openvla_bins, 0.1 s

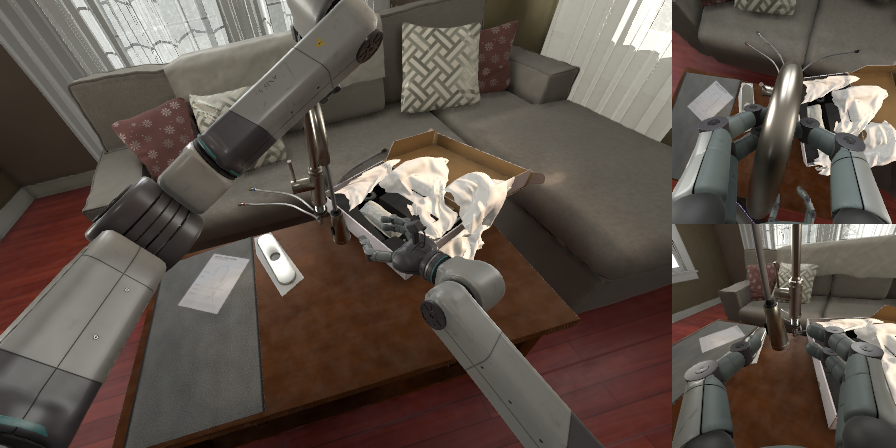R 89 18 657, -57 -37 73, 79 -51 36, 50, tips 0 -34 145, 12 33 147, -12 32 146. L -50 -250 626, -13 24 96, 90 -38 21, 0, tips 0 3 128, 12 -8 135, -12 -3 130. Head 22 24. Camera 1222, -14 -70 -70

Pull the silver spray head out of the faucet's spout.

145 129 123 128 128 128 101 128 128 128 128 128 128 128 128 128 125 139 131 127 136 135 1 128 128 128 128 128 128 128 128 128 128 128
